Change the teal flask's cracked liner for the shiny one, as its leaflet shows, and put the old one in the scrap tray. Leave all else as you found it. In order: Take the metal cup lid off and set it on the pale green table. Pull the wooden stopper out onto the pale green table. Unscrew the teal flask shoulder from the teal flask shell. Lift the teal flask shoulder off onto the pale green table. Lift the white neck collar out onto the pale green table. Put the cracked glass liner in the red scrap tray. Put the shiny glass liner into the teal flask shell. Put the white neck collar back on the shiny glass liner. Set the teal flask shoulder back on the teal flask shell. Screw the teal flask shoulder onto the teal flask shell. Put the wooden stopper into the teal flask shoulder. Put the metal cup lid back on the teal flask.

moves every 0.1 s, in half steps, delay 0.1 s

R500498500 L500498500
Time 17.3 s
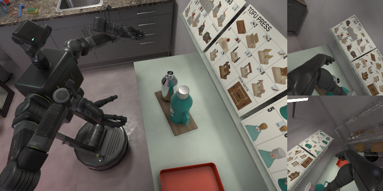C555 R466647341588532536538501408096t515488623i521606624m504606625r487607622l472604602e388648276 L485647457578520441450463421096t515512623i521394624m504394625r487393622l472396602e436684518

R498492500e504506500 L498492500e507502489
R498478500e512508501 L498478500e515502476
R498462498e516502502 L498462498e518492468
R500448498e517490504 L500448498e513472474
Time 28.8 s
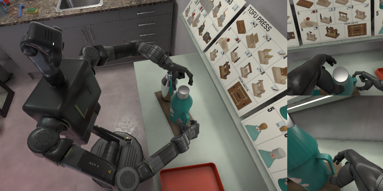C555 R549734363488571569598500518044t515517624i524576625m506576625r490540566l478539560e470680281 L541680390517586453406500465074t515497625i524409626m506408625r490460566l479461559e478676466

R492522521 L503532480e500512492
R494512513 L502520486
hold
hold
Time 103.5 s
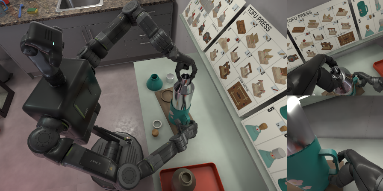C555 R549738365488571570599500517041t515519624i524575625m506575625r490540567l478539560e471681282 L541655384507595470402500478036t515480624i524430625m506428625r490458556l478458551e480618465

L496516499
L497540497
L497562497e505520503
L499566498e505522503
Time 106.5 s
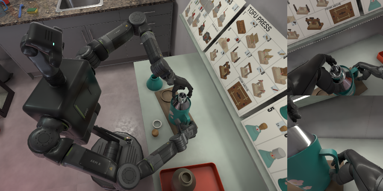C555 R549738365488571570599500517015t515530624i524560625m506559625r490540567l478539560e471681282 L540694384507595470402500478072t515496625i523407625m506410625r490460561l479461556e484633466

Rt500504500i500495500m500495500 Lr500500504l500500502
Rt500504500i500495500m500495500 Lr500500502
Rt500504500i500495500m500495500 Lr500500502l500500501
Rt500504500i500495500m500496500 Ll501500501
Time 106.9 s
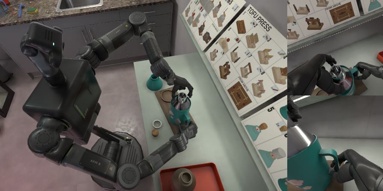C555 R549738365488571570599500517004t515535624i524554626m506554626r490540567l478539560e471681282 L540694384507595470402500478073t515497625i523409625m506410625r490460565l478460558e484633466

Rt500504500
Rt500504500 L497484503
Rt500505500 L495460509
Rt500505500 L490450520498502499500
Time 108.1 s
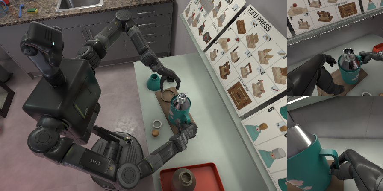C555 R549738365488571570599500517000t515541624i524550625m507550625r490540561l479540555e471681282 L522701403504592460401500490072t515497625i523409625m506410625r490459566l479460559e459642489

L435594497498510499500
L443596472504510499500
Rm500498499 L452594448512510501500
Ri499496499m500497499 L463588428518510501500e603532430
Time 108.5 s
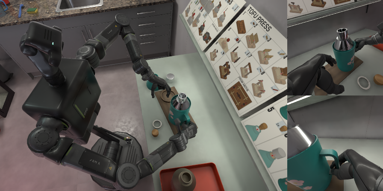C555 R549738365488571570599500517000t515542624i524551625m506550625r490541560l478541554e471681282 L510721400501592462400500497072t515497625i523409625m506409625r490459566l479460559e461649487

L477580415525510500500
L485574407527510499500
R499498498 L490570404527508499500
L494562415523508498500e583544383
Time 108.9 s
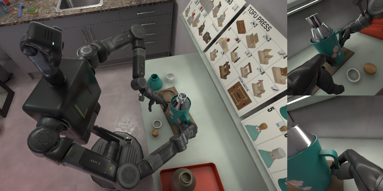C555 R549738365488570570599500517000t515541624i524550625m506550626r490541560l478541554e471681282 L507737383499598478400500503072t515497625i523409625m506409625r490459566l479460559e484657466

L496554437517508498500e554536407
L498538462511506499500e529522446
L498516485e511510476
hold
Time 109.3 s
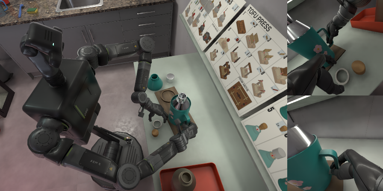C555 R549738365488571570599500517000t515541624i524550625m506550626r490541560l478541554e471681282 L507745374499599486400500507072t515497625i523409625m506409625r490459566l479460559e492663453

L498498499
hold
hold
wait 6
L495516495
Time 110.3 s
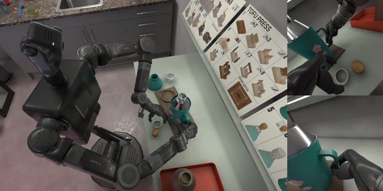C555 R549738365488571570599500517000t515541624i524550625m506550626r490541560l478541554e471681282 L507745374499599486400500507072t515497625i523409625m506409625r490459566l479460559e492662453

L492534490
L492542490
L496532493
L497518495
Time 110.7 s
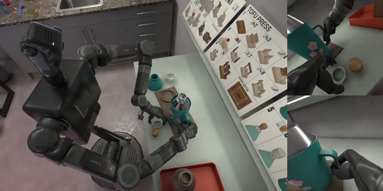C555 R549738365488571570599500517000t515541624i524550625m506550626r490541560l478541554e471681282 L506751373499599486400500507072t515497625i523409625m506409625r490459566l479460559e491668451

L499506498
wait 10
Lt500498500i500502500m500503500
Lt500496500i500505500m500505500
Lt500496500
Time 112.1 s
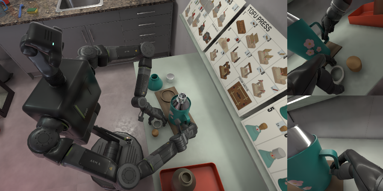C555 R549738365488571570599500517000t515541624i524550625m506550626r490541560l478541554e471681282 L506753373499599486400500507070t515496625i523410625m506411625r490459566l479460559e491668450

Lt500496500i500505500m500505500
Lt500496500i500505500m500505500
Lt500496500i500505500m500505500
Lt500496500i500505500m500505500
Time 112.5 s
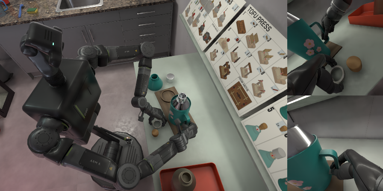C555 R549738365488571570599500517000t515541624i524550625m506550626r490541560l478541554e471681282 L506753373499599486400500507059t515491625i523417625m506417625r490459566l479460559e491668450

Lt500496500i500505500m500505500
Lt500501500i501500500m500505500
Lt500495500i500501500m500502500
Lt500489499i500504499m500503499r500500498l500500498
Lt500483498i499507499m500505498r500500497
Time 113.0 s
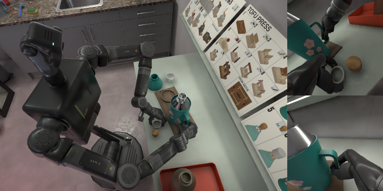C555 R549738365488571570599500517000t515541624i524550625m506550626r490541560l478541554e471681282 L506753373499599486400500507055t515490625i524420626m506420626r490459566l479460559e491668450

L498494499l500500497
L497474503t501485498i499508499m500509498r500500497e502482507
L495450511500498500500r500500497l501499498e502466517
L493426527500494500500l501499498e495450536
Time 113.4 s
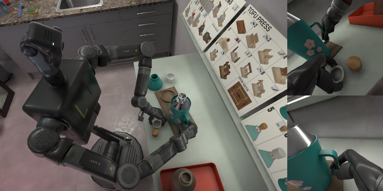C555 R549738365488571570599500517000t515541624i524550625m506550626r490541560l478541554e471681282 L506750373499599486400500507053t515488624i524420625m507420625r490460562l479460556e492665452

L493414544500492500500m500508499r500500497l500499498e483442556
L494404552500492500500
L496404553500494500500r500499497l500500498
L501400550500494500500
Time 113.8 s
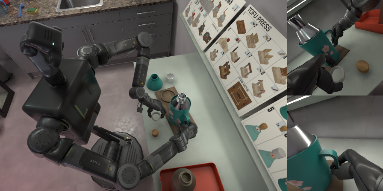C555 R549738365488571570599500517000t515541624i524550625m506550626r490541560l478541554e471681282 L505734382500599486400500502053t515488624i524421625m507420625r490460559l479459553e487654464

L506400547502494501500l500499498e458438557
Re499500502 L514398541502492501500r499499499e457436551
L521400537500492500500e458440543
Ri500498499r499500501l501499501 L528406528500494500500
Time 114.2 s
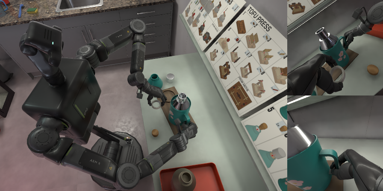C555 R549738365488571570599500517000t515541624i524550625m506550626r490541560l478541554e471681283 L507714391501599486400500498053t515488624i524421625m507420625r490458557l478458551e478642474

Ri499496499 L532410519500494500500r500499499
L541418511502494501500
L548424507502494501500
Ri499496499m500497499 L554430500500494500500
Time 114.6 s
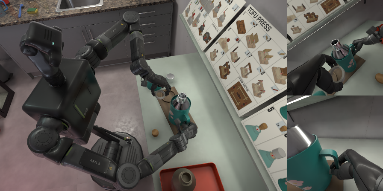C555 R549738365488571570599500517000t515541624i524549625m506550626r490541561l479540555e471681282 L515697395501599486400500493053t515488624i524421625m507420625r490457556l478458551e474635477

Rt501504499 L557436495500494500500
L560448493500494500500e516474477
Rl500500499 L558458493e516476477
Rm500497498 L545472495501496498500e512486485
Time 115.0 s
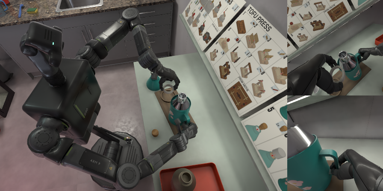C555 R549738365488571570599500517000t515541625i524549625m506549626r490541561l479540555e471681282 L527686395501599486401500489053t515488624i524421625m507420625r490457556l478458551e477630474

L527484499501496498500e506490491
L512492501e503496495
Rt500502499i499500500m500500499l501500501
Rr500500501l501500502
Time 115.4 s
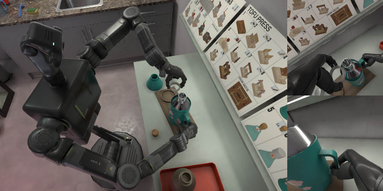C555 R549738365488571570599500517000t515541625i524549625m507549625r490541561l478540555e471681282 L532683395502599486401500487053t515488624i524421625m507420625r490457556l478458551e478629472

Rt500503499r500500502
Rt500504499l500500501
Ri500498499m499498499r501500500
Rr500500499
hold
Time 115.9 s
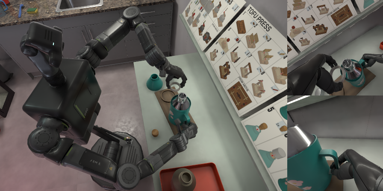C555 R549738365488571570599500517000t515542624i524550625m506550625r490541562l479540557e471681282 L532683395502599486401500487053t515488624i524421625m507420625r490457556l478458551e478629472

Rl500500499
Rr500500499
Rt500504499 L505498489
L517498474
L528498458
L535500447
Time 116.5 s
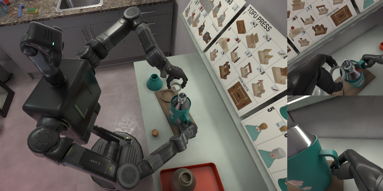C555 R549738365488571570599500517000t515542624i524550625m506550625r490541561l478540556e471681282 L535683392502599486401500487053t515488624i524421625m507420625r490457556l478458551e481628468

L532504451
L524512463500500500500
L514516479
L505520491
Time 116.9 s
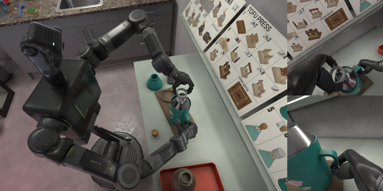C555 R549738365488570570599500517000t515542624i524550625m506550625r490541561l478540556e471681282 L541685384502599486401500487053t515488624i524421625m507420625r490457556l478458551e487629461

L499514498
L496506499
hold
hold
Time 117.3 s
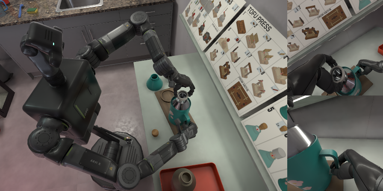C555 R549738365488571570599500517000t515542624i524550625m506550625r490541561l478540556e471681282 L541688383502599486401500487053t515488624i524421625m507420625r490457556l478458551e487630461

hold
L496500499
L498510499
L499522498
L499526498e502504499
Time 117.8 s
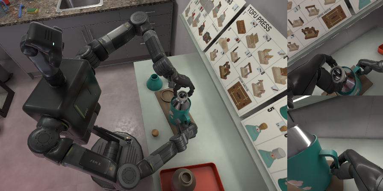C555 R549738365488571570599500517000t515542624i524550625m506550625r490541561l478540556e471681282 L541690383502599486401500487053t516488624i524421625m507420625r490457556l478458551e488631461

L497524497e502504499
L497518497
L496516499
hold
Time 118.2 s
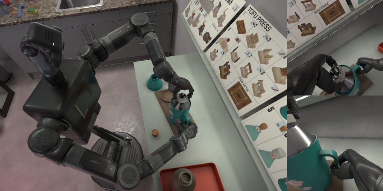C555 R549738365488571570599500517000t515542624i524550625m506550625r490541561l478540556e471681282 L541694383502599486401500488053t516488624i524421625m507420625r490457556l478458551e488632460

hold
hold
L499498498
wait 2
Lt500488499i500506500m499506499
Lt500495500i500502500m500502500
Lt500501500i500499500m500499500
Lt500501500
Lt500502500i500498500m500498500
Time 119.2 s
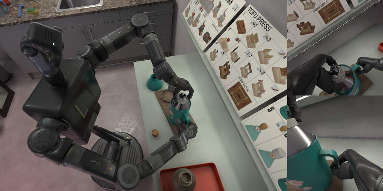C555 R549738365488571570599500517000t515542624i524550625m506550625r490541561l478540556e471681282 L541695383502599486401500487057t515491624i524419625m506418625r490457556l478458551e488632460

Lt500502500i500498500m500498500
Lt500505500i500494500m500495500r500500501l500500501
Lt500503500m500495500r500500503l501502503
Lr500501503l500501503
Lr500502506l501502505
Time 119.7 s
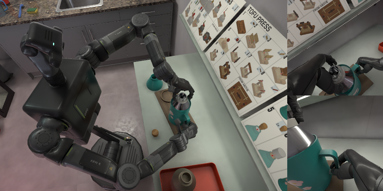C555 R549738365488571570599500517000t515542624i524550625m506550625r490541561l478540556e471681282 L541696383502599486401500487066t515494624i524413625m506413625r490458559l478460554e488633460

L496494499l500501503
L498474501r500500504l500500503
L497452505r500500502l500500502
L493442511498494499500r500500502l501501502
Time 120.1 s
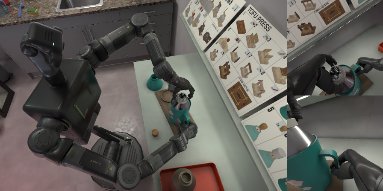C555 R549738365488571570599500517000t515542624i524550625m506550625r490541561l478540556e471681282 L541691384502599486401500487066t515494624i524413625m506413625r490459564l478460558e488631461

L490448516496486499500l501500501
L483470531490482497500r500500502l501500501
L474494549482482497500l500500501
L464518573474482495500e435532582
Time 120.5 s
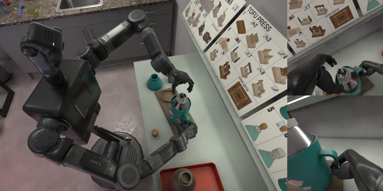C555 R549738365488570570599500517000t515542624i524550625m506550625r490541561l478540556e471681282 L539685390505598480403500477066t515494624i524413625m506413625r490459566l479461559e482631468

L455532590469482492500e407544599
L449544596472480490500
L445552597475480491500
L448554594485478494500
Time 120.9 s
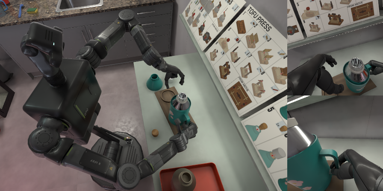C555 R549738365488571570599500517000t515542624i524550625m506550625r490541561l478540556e471681282 L530693408515592463407500464066t515494624i524413625m506413625r490459566l479461560e463640486

L450558592492478498500
L453560589502478501500
L454562587509478505500
L455562583518480511500
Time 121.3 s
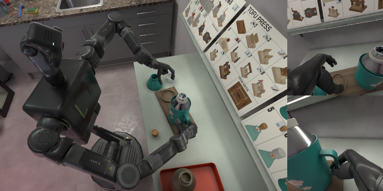C555 R549738365488571570599500517000t515542624i524550625m506550625r490541561l478540556e471681282 L521705426520591465413500451066t515494624i524413625m506413625r490459566l479461560e445647494

L456562579524480517500
L459558576528480520500
L462554571530480520500
L464550571529482522500
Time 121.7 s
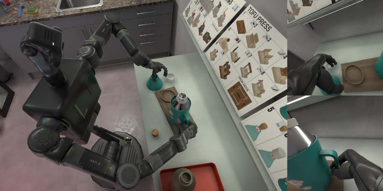C555 R549738365488571570599500517000t515542624i524550625m506550625r490541561l478540556e471681282 L513718442512598483421500439066t515494624i524413625m506413625r490459566l479461560e441648495

L464544571527482522500
L466532565522484518500
L470520556515488512500
L481508534
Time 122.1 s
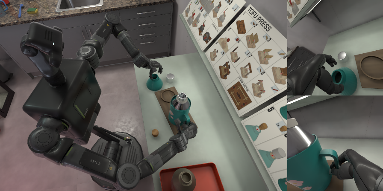C555 R549738365488571570599500517000t515542624i524550625m506550625r490541561l478540556e471681282 L506725456501600498427500431066t515494624i524413625m506413625r490459566l479461560e440648496

L490500514503496503500
hold
hold
hold
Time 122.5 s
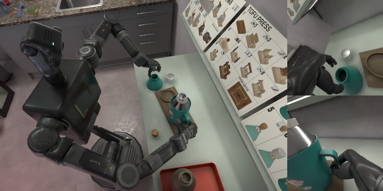C555 R549738365488571570599500517000t515542624i524550625m506550625r490541561l478540556e471681282 L505725458500600500429500430066t515494624i524413625m506413625r490459566l479461560e439648496

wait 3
L499498498
hold
hold
L499520498
L499542498
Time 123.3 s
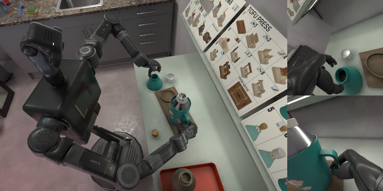C555 R549738365488571570599500517000t515542624i524550625m506550625r490541561l478540556e471681282 L506727458500600500429500430066t515494624i524413625m506413625r490459566l479461560e440648496

L499550498
L498538499
L496520499
hold
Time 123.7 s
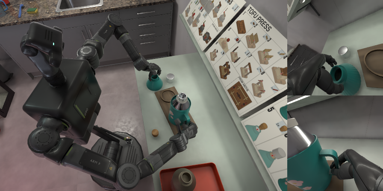C555 R549738365488571570599500517000t515542624i524550625m506550625r490541561l478540556e471681282 L506735458500600500429500430066t515494624i524413625m506413625r490459566l479461560e444649495

hold
hold
L499498498
hold
hold
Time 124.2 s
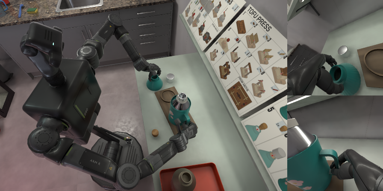C555 R549738365488571570599500517000t515542624i524550625m506550625r490541561l478540556e471681282 L505735458500600500429500430066t515494624i524413625m506413625r490459566l479461560e444649495

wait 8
Lt500495500i500505500m500504500
Lt500494500i500506500m500505500
Li500506500m500505500
Lt500495500i500505500m500505500
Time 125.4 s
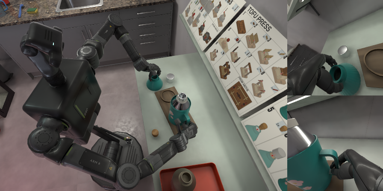C555 R549738365488571570599500517000t515542624i524550625m506550625r490541561l478540556e471681282 L505735458500600500429500430056t516489624i524419625m506417625r490459566l479461560e444649495

Lt499496500i500505500m500505500
Lt499496500i500505500m500505500
Lt500497500i499501500m500502500
Lt501481497i499507499m500508498r500500498l500500498
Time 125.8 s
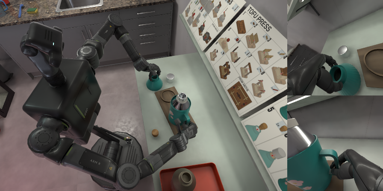C555 R549738365488571570599500517000t515542624i524550625m506550625r490541561l478540556e471681282 L505735458500600500429500430051t515488624i524422625m506421626r490459566l479461560e444649495

Lt503467493i498514498m500514496r500500497l501500497
Lt504461489i498519496m499518494r500500497
L499488498r500500497l501499497
L500462492500498500500t503461489i498521496m500520494r500500497
L507434481501496498500r500500497l500500498
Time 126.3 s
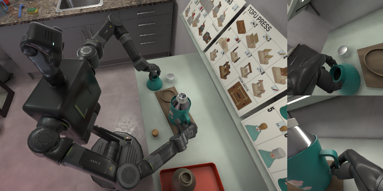C555 R549738365488571570599500517000t515542624i524550625m506550625r490541561l478540556e471681282 L505734458500600500429500430048t516484624i524422625m505422625r490459562l479460556e443649495

L514412464501494498500r500500497l500500498
L522400450500492500500e533484492
Re499498504 L526396441500492500500t504461488r500499497l500499498e552476483
L529396437500492500500e562472475
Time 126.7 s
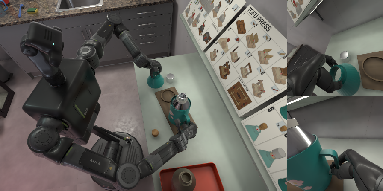C555 R549738365488571570599500517000t515542624i524550625m506550625r490541561l478540556e471681282 L509717451500600500432500427048t515485624i524423625m506422625r490459559l479460553e448646493

L528400435500492500500e568466469
Ri499496499m500496499 L528398433499492502500r500499498l500499499e574464462
Ri499498499m500498499 L528400433500492500500e574460456
Rt500503499 L528406433500492500500e571456451
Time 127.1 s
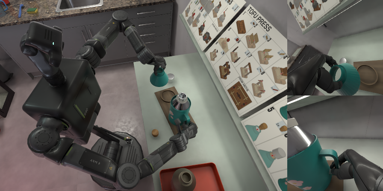C555 R549738365488571570599500517000t515542624i524550626m506550626r490541561l478540556e471681282 L515697438500600500436500423047t515485624i524423625m506422625r490458557l478459552e462639486

Ri499497499m500496499 L528414433500492500500
Ri500497499 L528422435500492500500
L528426435500492500500e553438440
Rt501502499i500501500m500501499r500500501 L529430431500494500500e546416429
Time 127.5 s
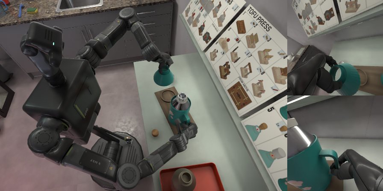C555 R549738365488571570599500517000t515541625i524548625m507549626r490541561l478540556e471681282 L521681425500600499441500420047t515485624i524423625m506422625r490458556l478459551e475629475

Rt501506498i499497499m500497498r500501500 L529434429500494500500e535400422
L530442427500494500500e529406417
Rr500500499 L532450426500492500500e526418412
Rm499497499r500500499 L529462431500494500500e523444421
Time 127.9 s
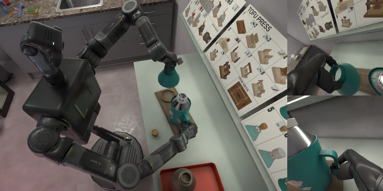C555 R549738365488571570599500517000t515540624i524548625m507549625r490541561l478540556e471681282 L527669412500600500444500417047t515485624i524423625m506422625r490458556l478459551e481611459

Rt500505498l501501499 L522476448
L513488468501498498500
L504494486
Ri499498499
